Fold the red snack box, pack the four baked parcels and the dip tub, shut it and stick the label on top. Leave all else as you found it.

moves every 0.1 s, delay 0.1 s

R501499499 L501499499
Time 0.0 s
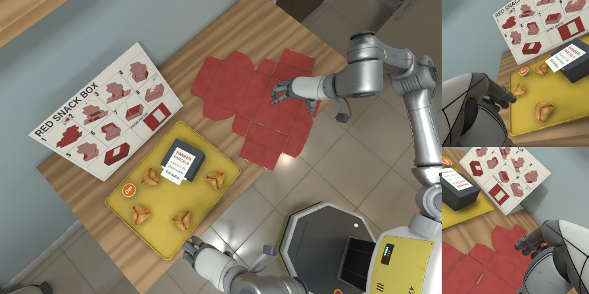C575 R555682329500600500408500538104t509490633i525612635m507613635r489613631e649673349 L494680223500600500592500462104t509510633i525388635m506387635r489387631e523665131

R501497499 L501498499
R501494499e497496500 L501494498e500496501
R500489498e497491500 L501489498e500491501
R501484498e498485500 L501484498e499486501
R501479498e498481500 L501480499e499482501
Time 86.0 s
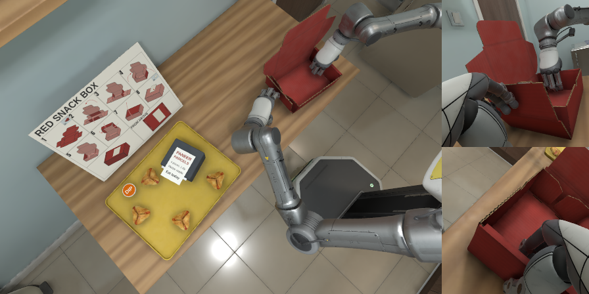C575 R605732393515598513427520434004t517539633i523559632m506559633r488557630e700673409 L548713341542586530485539409080t511497634i525401635m507401635r489400631e565705234

Rt504535482 L521485521498513513500t500485500i500509501m500505500
Rt504535482 L518488521499514512500t501481499i500510500m500507499r500503500
Rt504535482 L516494521500516510500t499504500i500496500m500501500e489489530
Rt504535482 L515500520500517509500t499507499i501495499m500502500r500505500e492490530
Rt504536482 L515506520500517509500t499509500i501491500m500499501r500502500
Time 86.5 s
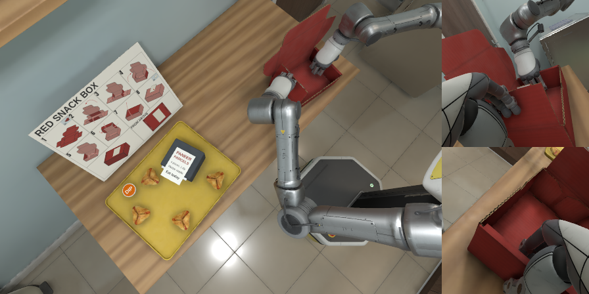C575 R605732393515598513427520434004t517539633i523559632m506559633r488557630e700673409 L558707351526595519455529415056t513482634i524414636m507407635r489404631e558699247

Rt504536482 L515512521500517508500t500500499i501493499m500503500r500504500
Rt504536482 L513518519499517508500t500499500i501493500m500502500r500502500
Rt504536482 L511521517499517507500i500498500m500501500r500501500
Rt504535482 L507523513499515507500t500497500i500503500m500502500r500503500
Rt504535482 L503523510499511506500t500494500r500506500
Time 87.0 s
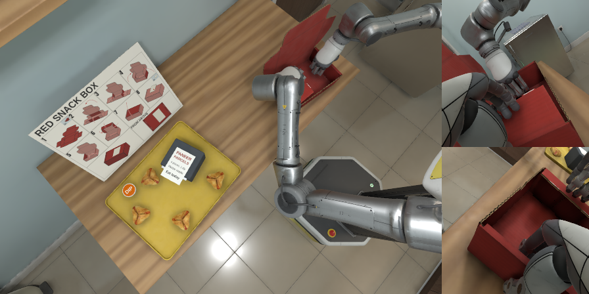C575 R605732393515598513427520434003t517539633i523559632m506559633r488557630e700673409 L564714361517598512428520434065t512489634i525406635m507410635r489408631e556694261

Rt504535482 L500520506498506505500t501482499i499510500m500504500r500505500
Rt504535482 L499518503498502504500t502474496i499515499m500508499r500505500
Rt504535482 L499514501497500504500t501479496r500504500
Rt504535482 L499510500497499504500t500488497i500507499
Rt504536482 L500508500497498504500t500485497i499511499m500507500r500505500
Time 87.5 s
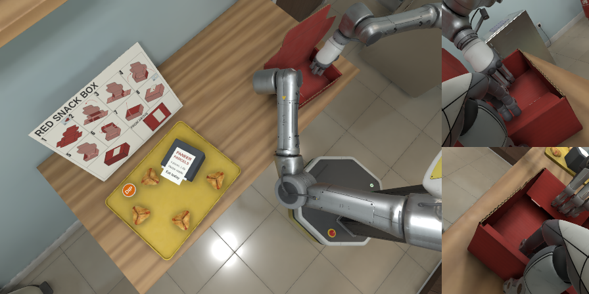C575 R605732393515598513427520434004t517539633i523559632m506559632r488557630e700673409 L563723363509599507420512441040t515474633i524418635m507417634r489415631e556693265

Rt504536482 L501507500497497503500t500485497i499511498m500507500r500507500
Rt504536482 L501508500498498503500t500484496i499511498m500506499
Rt504536482 L500508500498500503500t500481495i499510498m500506499r500506500
Rt504536482 L500508500498501502500t500481495i500509498
Rt504536482 L500508500498501502500t500481495i500508499m500504500r500503500
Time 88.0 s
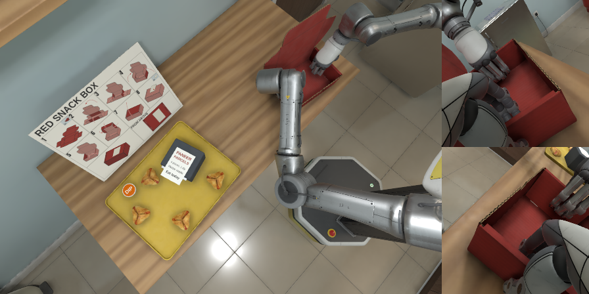C575 R605732393515598513427520434004t517539633i523559632m506559632r488557630e700673409 L562726362503600503421504439025t516468631i524428634m507426633r489424631e556693266

Rt504536482 L500509500499502502500t499481495i500508499m500504500r500503500
Rt504536482 L499510499499502502500t499480494i499509498m500505499r500503500
Rt504535482 L495512497t501479493i499512497m500506499r500503500
Rt504535483 L491513494t502478492i499514496m499507498r500505499
Rt504535483 L488514491t501479492
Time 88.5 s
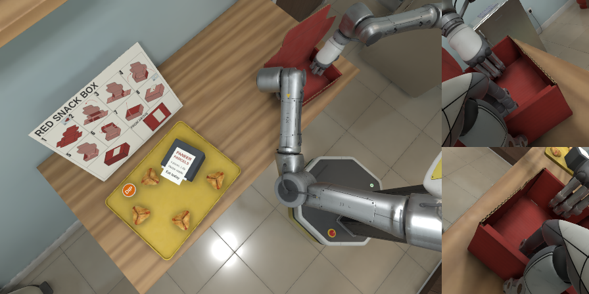C575 R605732393514598513427519434004t517539633i523559632m506559633r488557630e700673409 L561727362500600501419500442019t517463631i525428634m507427634r489428632e556692266

Rt504535483 L486515490t501480492i498515496
R503511502t504535483 L487515490t501479492i498518496m500510498r500506498
Rt504535483 L489514492t501479491i498520495r500507498
Rt504534482 L491514494t501480491i498522494m500513497r500507498
Rt504534482 L493513494t501479491
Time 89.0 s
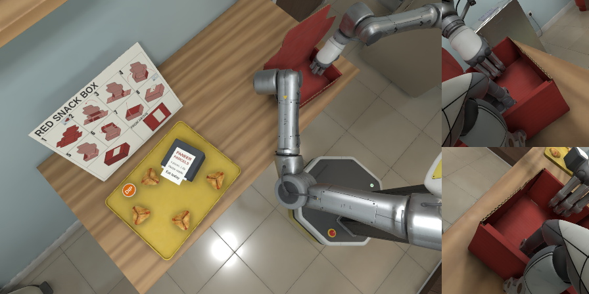C575 R605732393514598513427519434003t517540633i523560632m506559633r488557630e700673409 L560727361501600503418503443018t518457630i525423635m507423635r489424632e555692265

Rt504535482 L494513495t501478490i498523494m499514496
Rt504535483 L494512496t502478489
Rt504535483 L496512496t502477489
Rt504535482 L497511497t502477489
Rt504535482 L498511498t502477489
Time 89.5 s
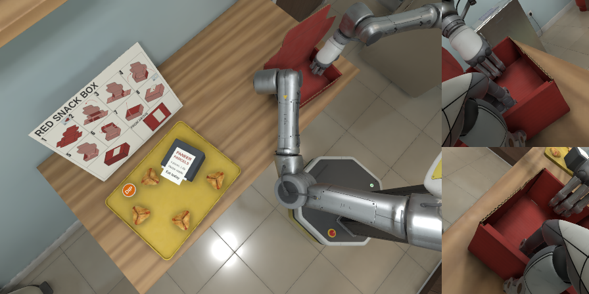C575 R605732393514598513427519434004t517540633i523560632m506559633r488557630e700673409 L560727361501600502418502442018t517458631i525424635m506424635r489425632e555692265

Rt504535483 L499510499t502477489
Rt504535483 L498510498499499499500t502476489
Rt504535483 L497510497502499495500t502475489
Rt504535483 L496510497504499493500t502475489
Rt504535483 L496509497505499493500t502475489
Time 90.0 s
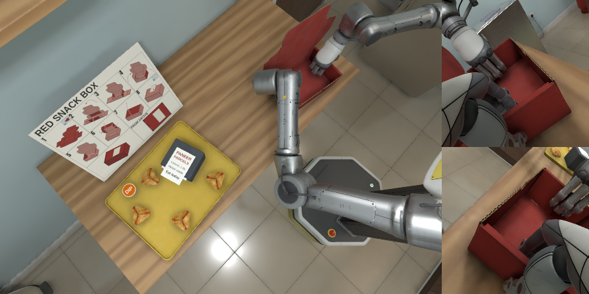C575 R605732393514598513427519434004t517540633i523559632m506559633r488557630e700673409 L560727361505600504419506442017t517460631i525426635m506426634r489427631e555692265

Rt504535483 L496509497505499492500t502476489r500506498
Rt504535483 L497509497505499492500t502476489
Rt504535483 L499509498502500497500t502477490
Rt504535482 L501511500497500504500t501479491
Rt504535482 L503512501494499508500t501480491
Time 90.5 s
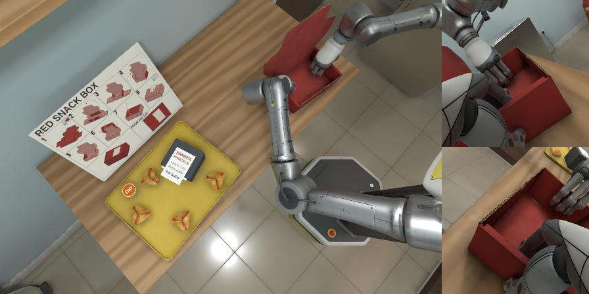C575 R605732393514598513427520434004t517539633i523559632m506559633r488557630e700673409 L560728361516598512420520443012t518456629i525428635m506428634r489427631e556694262

Rt504535483 L503514502493499509500t501479491
Rt504535483 L503517502492499509500t501479490
Rt504535483 L503519502492499509500t501478490
Rt504535483 L502519501494499506500t501478490m500508498
Rt504535482 Lt502477490
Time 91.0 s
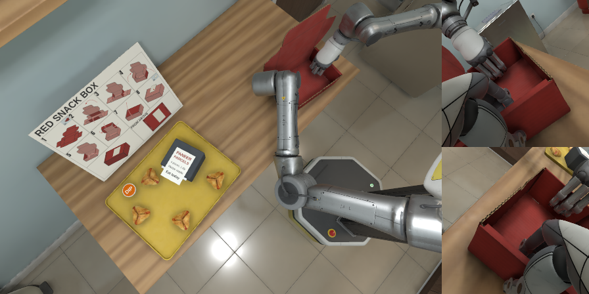C575 R605732393514598514427520434004t517539633i523559632m506559633r488557630e700673409 L560728361502600503419503442013t517458630i525430634m506430633r489430630e555692265

Rt504535482 Lt502476489
Rt504535483 Lt502476489r500502500
Rt504535483 Lt502476489
Rt504535483 L499515499500500499500t502476489
Rt504535483 L498510499502500496500t502476490r500503500
Rt504535483 L498506498503500494500t502476490
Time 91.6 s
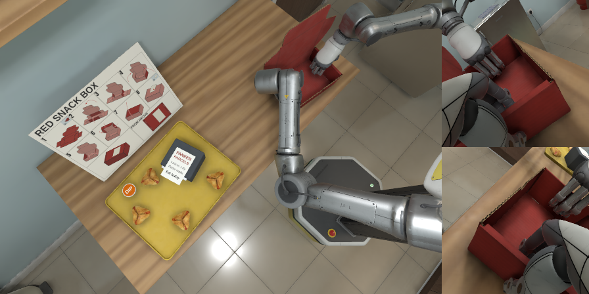C575 R605732393514598513427520434004t517539633i523559632m506559633r488557630e700673409 L560728361501600502419502442013t517459630i525431633m507430633r489430630e555692266

Rt504535482 L498502498503500494500t502476490
Rt504535482 L497501498502499496500t502477490r500504499
Rt504535482 L497502497t502475489i498519494m500510498r500504499
Rt504535482 L497501497t501478490r500503499
Rt504535482 L496501496t501478490i497518494m499509498
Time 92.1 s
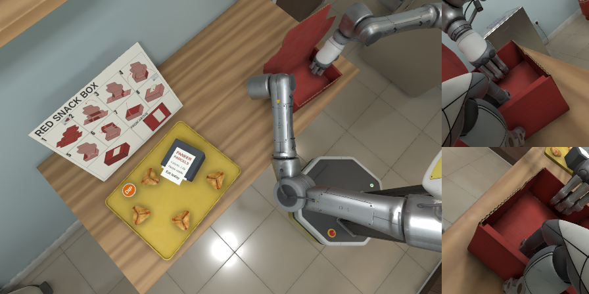C575 R605732393515598513427520434003t517539633i523559632m506559633r488557630e700673409 L559728360509599507419511442004t518454629i525434634m507433633r489433630e555693263

Rt504535483 L496502496t501478490i497520493m499511497r500504499
Rt504535483 Lt501479490i497521492m499512496
Rt504535483 Lt501479489
Rt504535483 Lt501479489
Rt504535483 L499502499498500502500t501479489
Rt504535483 L501503501496500505500t500479489
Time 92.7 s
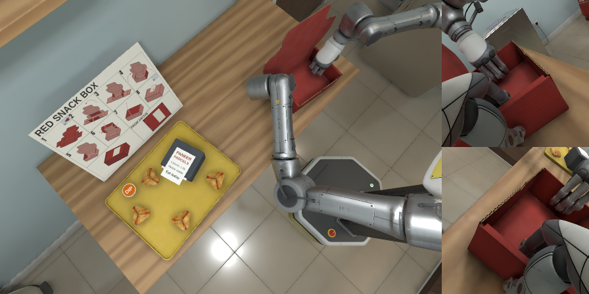C575 R605732393514598513427519434003t517540633i523559632m506559633r488557630e700673409 L559728360509599507419511442003t519452630i524433635m506433635r489432631e555693263

Rt504535483 L504503503495499507500t500479489m500512495
Rt504535482 L505504504495499507500t501478489
Rt504535482 L505509503t501476488i498519492m500510496
Rt504535482 L504514502498499502500t501474487i498517493r500502500
Rt504535482 L503515502t503473486m500507497r500502500
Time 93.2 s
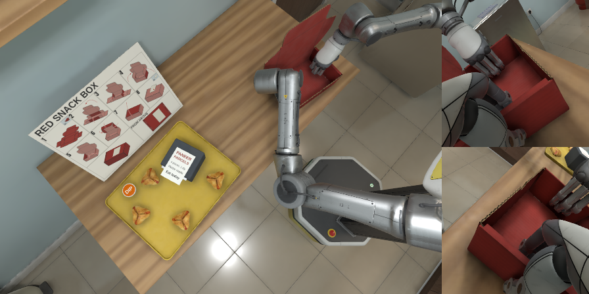C575 R605732393515598513427520434004t517539633i523559632m506559633r488557630e700673409 L560728361500600501419501442003t518456631i524437634m506436633r489435630e555691265

Rt504535482 L503514501499500500500t503473486
Rt504535482 L502514501t503473487r500503499
Rt504535482 Lt503473487
Rt504535482 Lt503473487
Rt504531486i499488496m500496498 Lt503473487
R502510501500501500500t501513495i500495498m500498499r500499500 Lt503473487
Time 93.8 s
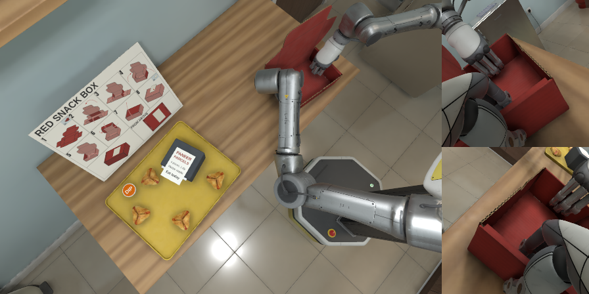C575 R605732393514598513427520434004t517539633i523559632m506559633r488557630e700673409 L560728361499600501419500442003t518456631i524437633m507437633r489436630e555691266

R502508501498503502500t500499500i499500500m500501500r500501500 Lt503473487
R502506501497505503500i500501500 Lt503473487
R502504502497505503500i500502501 Lt503473487
R502502502497505503500t500501499i500503501m500502500r500502500 Lt503473487
R502500501497505504500t500500499i500505502m500504501r500503500 Lt503473487
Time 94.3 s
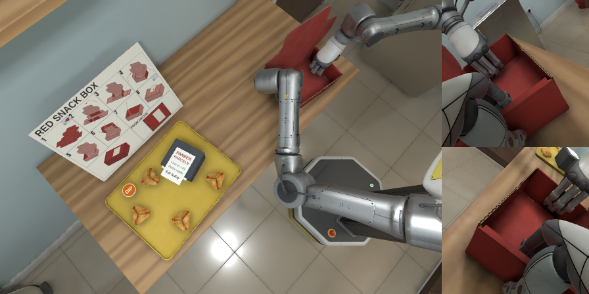C575 R604732393511599509422514439007t516536634i523559631m506559632r488558630e703675408 L560728361499600501419500442003t518456631i524437633m507437633r489436630e555691266

R501499501497505504500t499495499i500511502m500509501r500506500 Lt503473487
R500496501497505504500t499495501i501512503m500506502r500509501 Lt503473487
R500480500497506505500t499494501i502516503m500507502r500511501 Lt503472486
R501459500496507507500t499495501m501506502r500509501 Lt503472486
R503446500495508508500i501504500 Lt503472486
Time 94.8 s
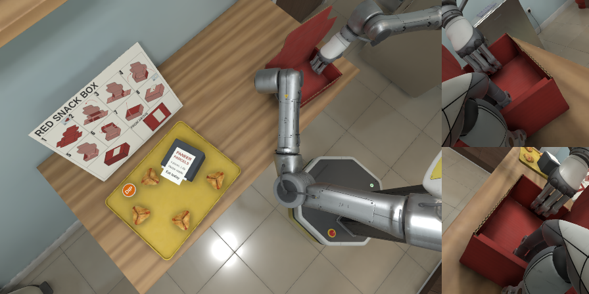C575 R604726393504600503416505446026t515530634i524575635m506569635r488570631e708676408 L560728361499600501419500442003t518457631i524437633m507437632r489437630e555692266

R502445500495509509500i500499500 Lt503472486
R497457492496511509500i500497500m500501500 Lt503472486
R490472481497514510500i500497500m500501500 Lt503472486
R485487472498516510500 Lt503472486
R483497466499516510500 Lt503472486
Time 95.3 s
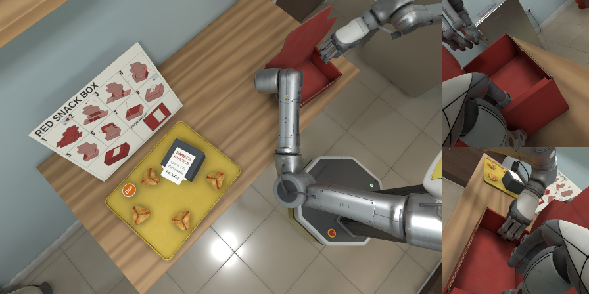C575 R602704387487599498407487464030t515527634i525574635m507573635r488574631e716673409 L560728361499600501419500442003t518457631i524438633m507437632r489437630e555691266

R482503464499516510500 Lt503472486
R482504464500517511500 Lt503472486
R481504464500517511500 Lt503472486
R481503464500517511500 Lt503472486
R481504464500517510500 Lt503472486
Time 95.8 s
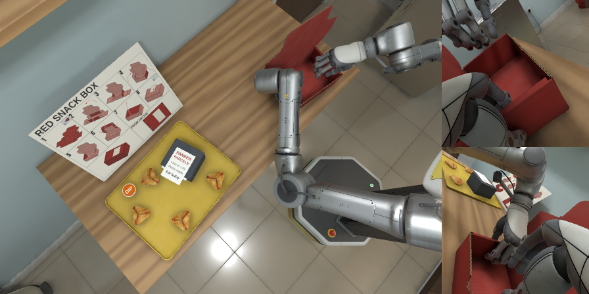C575 R592704370469595503405470493030t515527634i525574635m507573635r488574631e710696393 L560728361499600501419500442003t518457631i524437633m507437632r489437630e555691266

R482504464500517510500 Lt503472486
R481504463500518510500 Lt503472486
R481504464500518510500 Lt503472486
R481505464501517510500e481523439 Lt503472486
R482507464501517510500e483513456 Lt503472487
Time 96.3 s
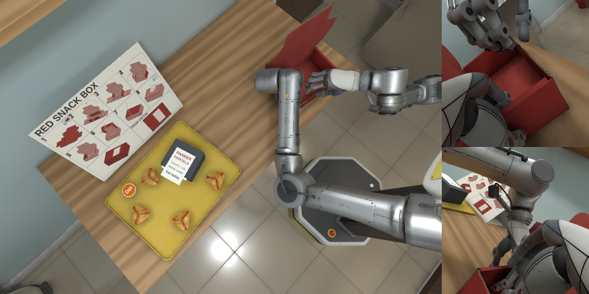C575 R582706352456589514414454522030t515527634i525574635m507573635r488574631e699717361 L560728361499600501419500442003t518457631i524437633m507437632r489437630e555691266

R486515472501513508500e492506478 Lt503473487
R492525484500507505500e503504488 Lt503472486
R497522494e507503493 Lt503473486
R500511499e504502497 Lt503473486
Re501500500 Lt503472487
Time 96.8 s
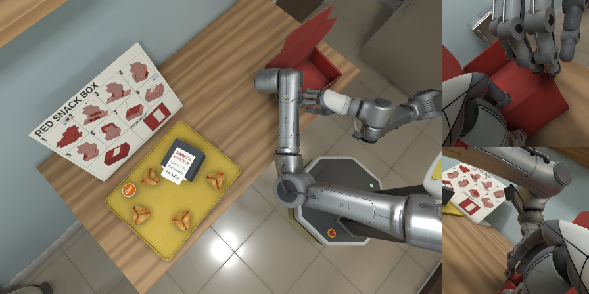C575 R576713342450584522423446534030t515527634i525574635m507573635r488574631e696721348 L560728361499600501419500442003t518457631i524437633m507437632r489437630e555691266

R500501501 Lt503472487
Lt503473487
Lt502474488i499514495
R498500504 Lt501481493i499510497m499503500r500501500
R496501509 Lt500488497i499506499m499501501r500499501
R494502511 Lt500493498i499503499m500500501
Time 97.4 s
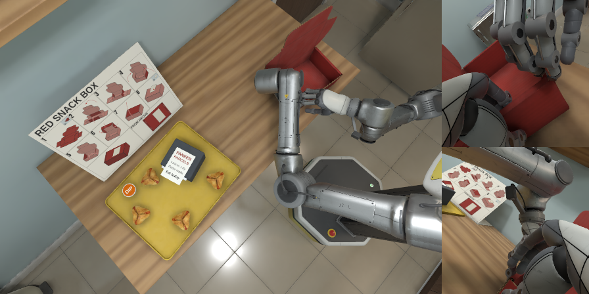C575 R576714342450584522423446534030t515527634i525574635m507573635r488574631e696721348 L560729361499600501419500442004t518457631i524437634m506437633r489436630e555691266

R495503511 Lt499496499i500502499m500499500
R497506506 Lt499497499i500500499m500499500
R500511502 Lt499499500i500500501
R502515499e506501500 Lt499500500i500499501m500499501
R502518499500500500500 L502500500
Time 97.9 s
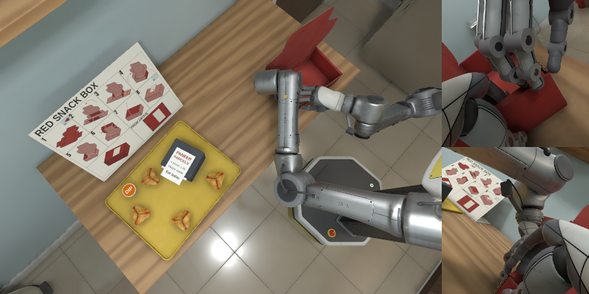C575 R573717346450584522423445534031t515527634i525574635m507575635r488574631e696721349 L560731361500600500419500442008t517459632i524436634m506435634r489435631e556692266

R500518501 Lt499499500
Rm500494501 Lt500499500m500501500
Rm500491501 Lt500498500
Rm499489501 Lt500498500
R499514502m499488501 Lt500498500
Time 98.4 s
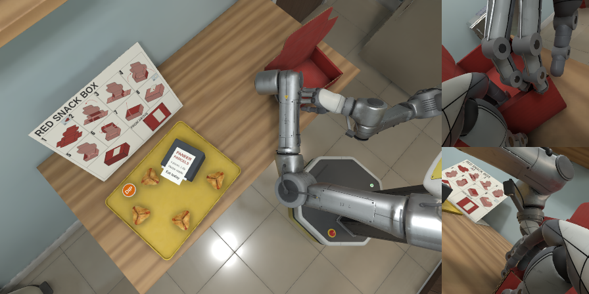C575 R574718346448582524425442533034t515527634i525574635m507580634r488574631e698721349 L561731361500600500419500442009t517461633i524436635m506435635r489436631e556692266

Rm499487501 Lt500498500i500501500
R499513502m499486501 Lt500497499i500502500m500501500
R502498498m500485500 Lt501486495i499508498m500504499r500501500
R508479495m500484500 Lt503473488i498514494m500507497r500503499
R519469503497497494500m500484497e498494518 Lt504467483i498518492m500509496r500504499
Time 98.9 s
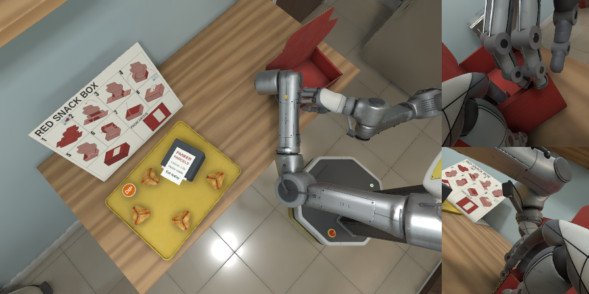C575 R575716345449583523424444533030t515527634i525574635m506574637r488574631e698721349 L561731361500600500419500442005t517459633i524438634m506437634r489436631e556692266

R533470518497494493500m500500499e511488537 L501499498t503469484r500504499
R541478532497492491500m500508500e523483549 L502499498t503469484i498518492m499510495
R542482538497492491500m500509500e529478553 Lt503470484r500504499
R541483540497492491500 Lt503470484
R540484540497492491500 Lt503469484m500510496r500505498
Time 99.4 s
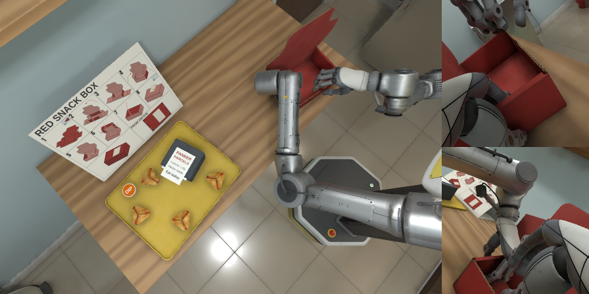C575 R592704358458590514414455526029t515527634i525574635m506572635r488574631e705715366 L560731361500600500419500442003t517457632i526438634m506437634r489437631e556692265

R538485541498492491500 L501500498500497501500t503470484
R537486543498492491500 L501499496500493501500t503470484
R534488544498492492500 L501499495500490500500t503469484
R531489546499493492500t500499500i500501500m500502500r500502500 L501500495500490500500t503469484e507509492
R528491549499494493500t499496500i500504500m500505500r500505500 L500500496500493500500t503470484e505507496
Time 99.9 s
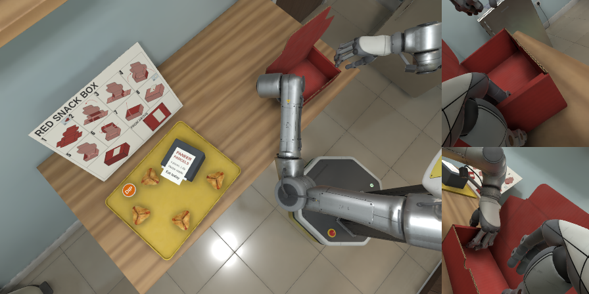C575 R611698379470595505406470514030t515527634i525574635m506573635r488574631e726695391 L561731360499600500425499434003t517457632i526438634m506437634r489437631e557694262

R526492551499494493500 Lt503470484
R525493551499494494500i500502500 Lt503470484
R524493551499495494500 Lt503470484
R524493550500495494500 Lt503470484i496518492
R523493549500495494500 Lt503470484
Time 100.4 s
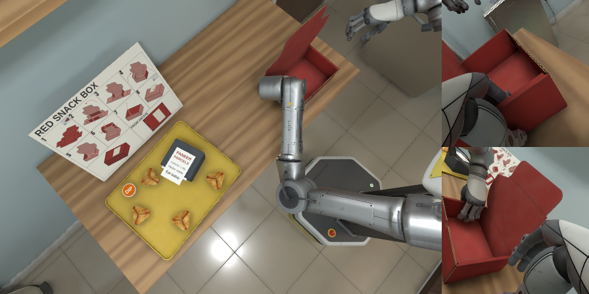C575 R625695406481598501402481505038t514524634i525578635m506578635r488579631e745666404 L561731360499600500428499431003t517457632i526438634m506437634r489437631e558696261

R516494533500496496500 Lt503470485
R507496513 Lt503470485
Lt503470485
Lt503470485
R500500498 Lt503470485
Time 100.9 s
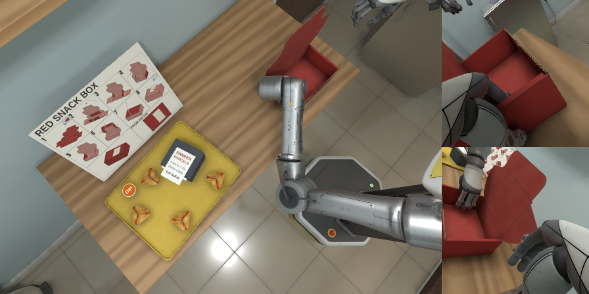C575 R630693418486599500401486500038t514524634i525577635m506578635r488579631e750652407 L561731360499600500428499431003t517457632i525438634m506437634r489437631e558696261

Lt503470485
Lt503470485
L500499497t503470485
Lt503470485
Lt503470485
Lt503470485
Lt503470485
Lt503470485 B501501500
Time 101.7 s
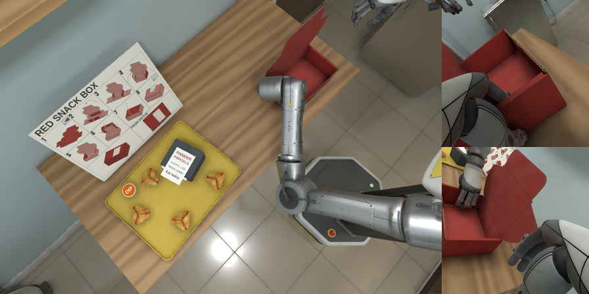C575 R630693418486599500401486500038t514524634i525577635m506578635r488579631e750652407 L561731359499600500428499431003t517457632i525438634m506437634r489437631e558696260

Lt503470485 B503508500
Lt503470485 B507520500
Lt502470485 B512534500
L496500496t502470485 B517545500
Lt502470485 B520553500
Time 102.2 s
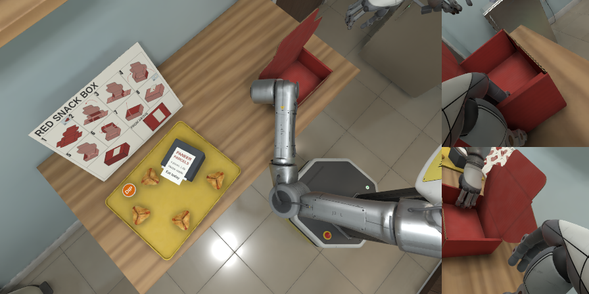C575 R622693413485599500401485500038t514524634i525577635m506578635r488579631e742653404 L552731355499600500428499431003t517457632i525438634m506437634r489437631e551696257

Lt502470485 B522558499
Lt502470485 B523561499
Lt502470485 B523560500
Lt502470485i496519492 B521557500
Lt502470485 B519550500
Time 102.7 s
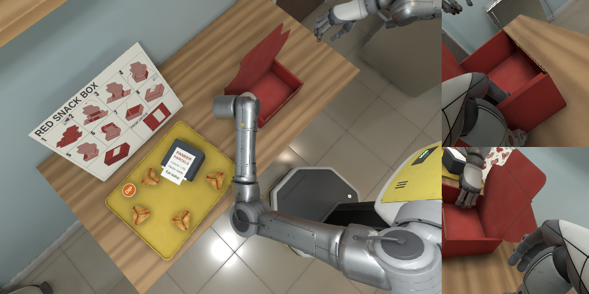C575 R592693400486599500401486500038t514524634i525577635m506578635r488579631e714652391 L522731342499600500428500431003t517457632i525438634m506438634r489437631e522696244

Lt502471485m500510495 B515541500
Lt502471485 B511529500
Lt502471485 B506516500
Lt502471485
Lt502471486
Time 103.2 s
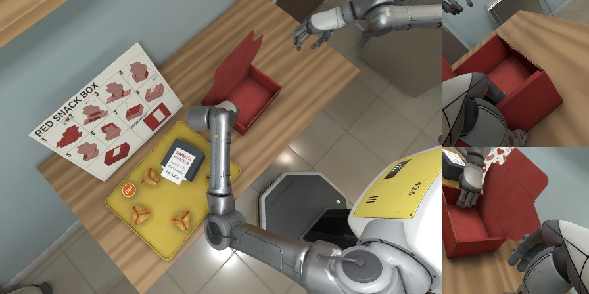C575 R576693393486599501401486500038t514524634i525577635m506578635r488579631e696652382 L506731334500600500428500431003t517457632i522437634m507438634r489439630e504696236

Lt502470486
Lt502471486
Lt502470485
Lt501470485
Lt501471485
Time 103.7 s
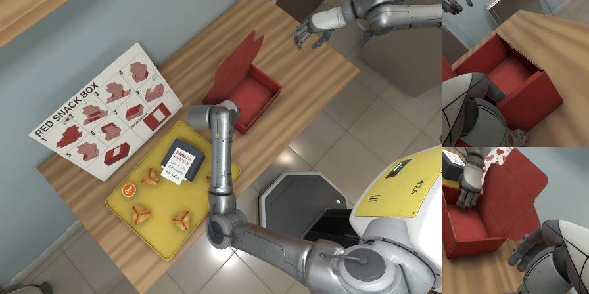C575 R576693393486599500401486500038t514524634i525577635m506578635r488579631e696652382 L507731335500600500428500431003t517457633i522437634m507438634r489439630e504696236

Lt501471485
Lt501471485
Lt501471485
Lt500477490i500515494m499507497r500502499
L500497499t500492497i500505498m500502499r500501500
L500495499t500501500i499500500m501500500r500499500
L500493498i499499500m500499500
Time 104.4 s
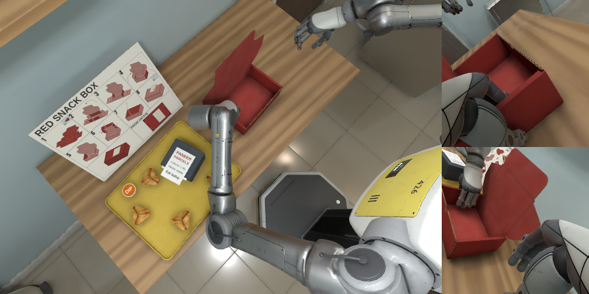C575 R576693393486599500401486500038t514524634i525577635m506578635r488579631e696652382 L507731335500600500428499431004t517458633i523437635m506438634r489439630e504696236

L500493498r500499500
L500494499t500500499i500499500m500499500r500498500
L500491499t500501500i500499500m500498500r500498500
L500473499t499506500i500494500m500494500r500494500
L499455497500499500500t498510501i501492500m500493500r500492501
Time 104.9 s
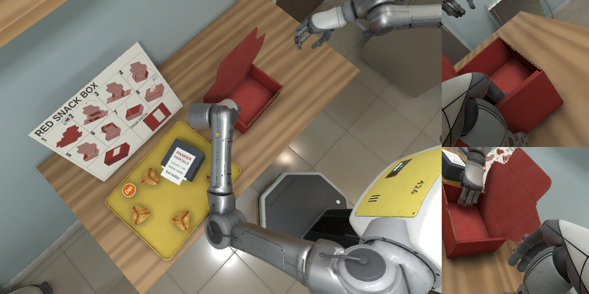C575 R576693393486599500401486500038t514524634i525577635m506578635r488579631e696652382 L507728335499600500428499431009t517460633i522435635m507436635r489437630e503695236

L497450493500496500500i502493500r500493501
L495457487500492500500t499504501i502498501m500498501
L491472479500486500500t499505501i501496501m500496501r500495500
L489488474500482500500t499507500i501493500m500493500r500493500
L488497472499481500500t498510500i500490500m500490500r500490500
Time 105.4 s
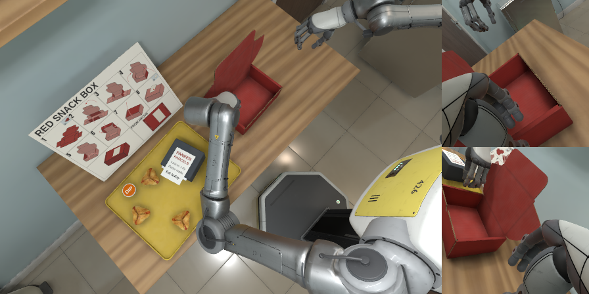C575 R577693393486599500401486500038t514524634i525577635m506578635r488579631e696652382 L504707330498600500437499423027t515471634i524426636m507428635r488428631e497690233

L488499472499481500500t498511500i500489500m500489500r500489500e506511472
L488500472500481500500t498511500i500489500m500489500r500489500e508512473
L488500472500481501500t498511500i500490500m500489500r500489500
L488500472499481501500t498510500i500490500m500489500r500489500
L488499472499481501500t499509500i500491500m500491500r500491500
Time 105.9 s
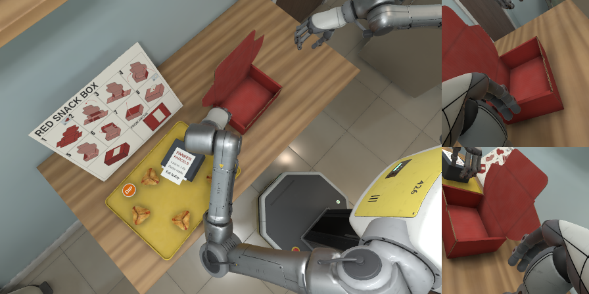C575 R576693393486599500401486500038t514524634i525577635m506578635r488579631e696652382 L498707317498600499467499406060t512487634i525410636m507411635r488411631e500696218

L488499472499481501500i500495500
L488499472500481501500i500499500
L488500473500481501500
L488500473499481501500
L488500472499481501500
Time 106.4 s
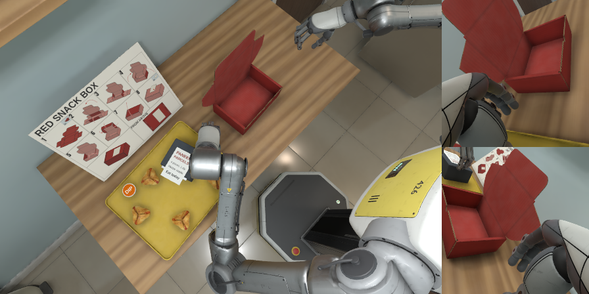C575 R576693393486599500401486500038t514524634i525577635m506578635r488579631e696652382 L491706303498600498501498400077t511496634i525402636m507402635r488402631e505699204

L488499472499481501500e512507484
L488499472499481501500e513507486
L489499473499481501500
L489500473500481501500
L488499473500481501500
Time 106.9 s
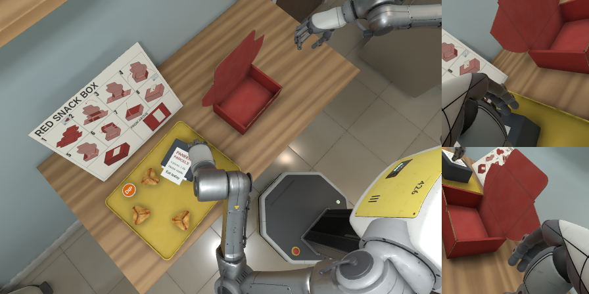C575 R576693393486599500401486500038t514524634i525577635m506578635r488579631e696652382 L485706289497600497535498406077t511496634i525402636m507402635r488402631e511703195

L488499473499481501500
L488499472499481501500
L488500473499481501500
L488499473499481501500
L488499473499481501500
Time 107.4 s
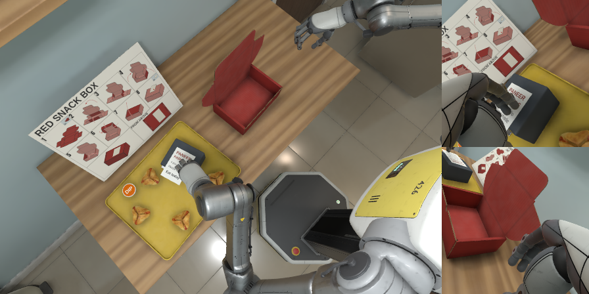C575 R576693393486599500401486500038t514524634i525577635m506578635r488579631e695652382 L479706275498600496565498424077t511496634i525402636m507402635r488402631e517705188

L488499472499481501500
L488500473499481501500
L488500473499481501500
L488499473499481501500
L488499473499481500500
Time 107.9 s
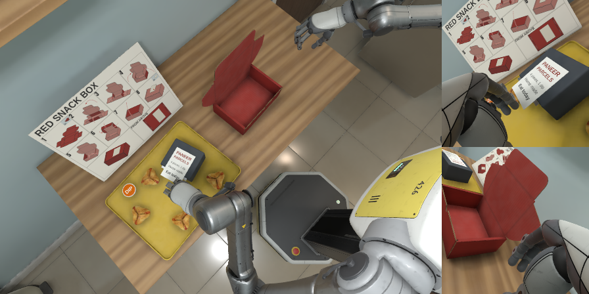C575 R576693393486599500401486500038t514524634i525577635m506578635r488579631e695652382 L472706261498600495587499450077t511496634i525402636m507402635r488402631e521707184

L488500473499481500500
L488501473499481501500
L488504473499481501500
L488509474499482501500
L492523481499486501500
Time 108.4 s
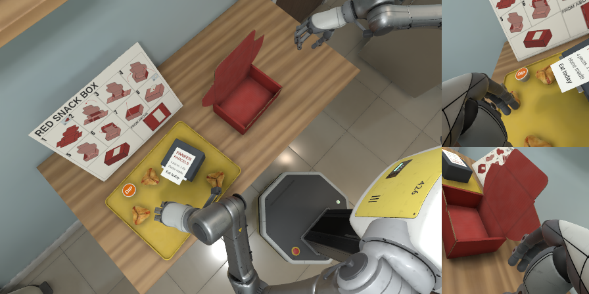C575 R576693393486599500401486500038t514524634i525577635m506578635r488579631e695652382 L466706247499600494598500483077t511496634i525402636m507402635r488402631e524708183

L495533488499492500500
L499526495499497500500
L500510498
hold
hold
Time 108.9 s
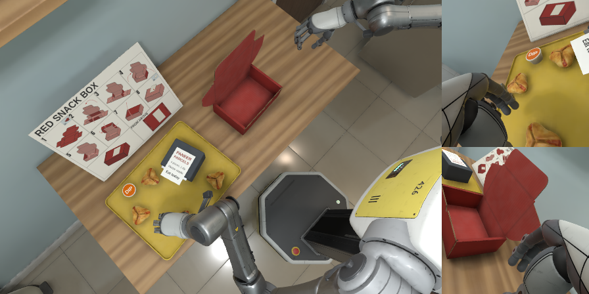C575 R576693393486599500401486500038t514524634i525577635m506578635r488579631e695652382 L463717241500600493600500496077t511496634i525402636m507402635r488402631e531711181

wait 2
Lt500502500i500498500m500499500r500501500
Lt499506500i500493500m500495500r499518497
Lt498511500i500492501m500490501r499546478
Lt498512499i501493500m500488500r500549456
Li501493499m500490500r503531447
hold
